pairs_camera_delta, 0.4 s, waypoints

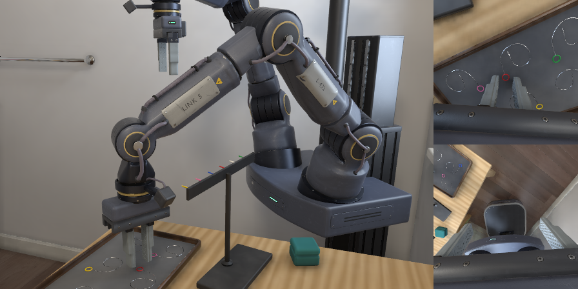R -122 -190 949, -1 97 25, -34 -24 91, 110. L -144 208 703, -1 97 24, -77 15 -62, 23. Camera 1191, 1 -97 -25

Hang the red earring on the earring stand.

R: position x=+0 y=+0 z=+0 rotation rx=+0.0 ry=+0.0 rz=+0.0 | L: position x=+0 y=+17 z=+4 rotation rx=+0.2 ry=-1.1 rz=-0.4
